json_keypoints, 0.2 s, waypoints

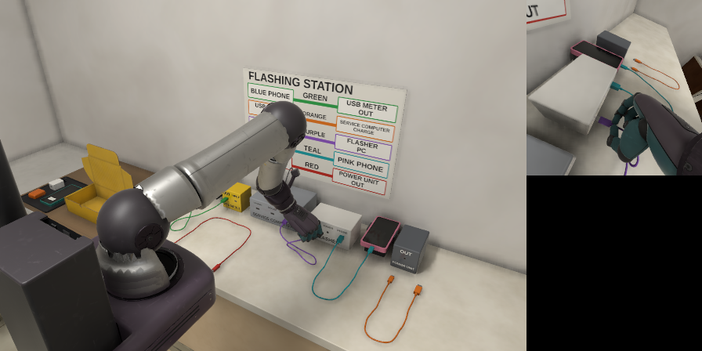R 644 -30 967, 30 8 -95, 0 -100 -9, 0, tips 18 39 106, 19 54 108, 7 45 63, -10 42 57, -22 41 51. Base. Camera -258 -480 1723, 73 50 -47, 56 -83 -2
{"arm": {"points": [608.3, -40.2, 1081.2, 643.7, -20.2, 967.8, 643.7, -40.1, 966.1], "thumb": [17.5, 38.5, 105.6], "index": [19.1, 54.3, 107.7], "middle": [6.5, 44.8, 63.2], "ring": [-10.3, 42.5, 56.5], "little": [-22.1, 41.3, 51.2]}, "base": [0.0, 0.0, 0.000]}

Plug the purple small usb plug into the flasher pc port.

{"arm": {"points": [609.3, -39.7, 1082.4, 644.7, -19.7, 969.0, 644.8, -39.7, 967.3], "thumb": [17.8, 41.8, 103.7], "index": [19.5, 50.3, 105.1], "middle": [6.5, 44.8, 63.1], "ring": [-10.4, 42.6, 56.4], "little": [-21.8, 41.3, 51.1]}}
